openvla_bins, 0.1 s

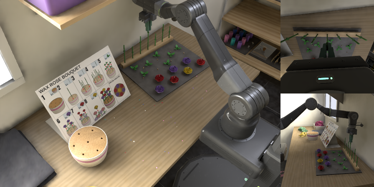R 47 -372 1611, 0 65 76, 69 -55 47, 5. Base. Camera 1988, 0 -65 -76

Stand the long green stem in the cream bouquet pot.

129 123 120 128 128 128 10 128 128 128
